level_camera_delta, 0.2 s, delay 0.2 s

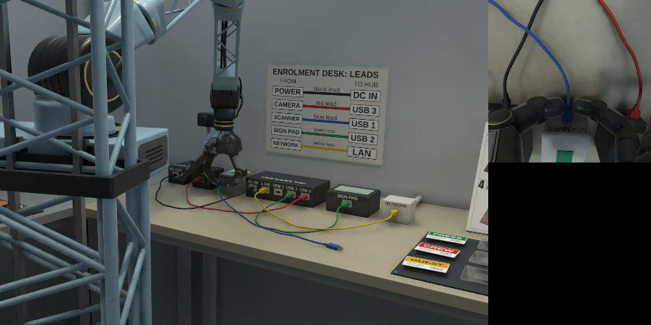R -61 386 1591, -2 100 4, -88 -4 48, 8, tips 0 -18 158, 30 126 155, 0 13 161, -30 129 153. Camera 419, 0 19 98, 100 -2 0

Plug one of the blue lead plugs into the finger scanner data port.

R501499502500500500499t500499500i500500500m500500500r500500500
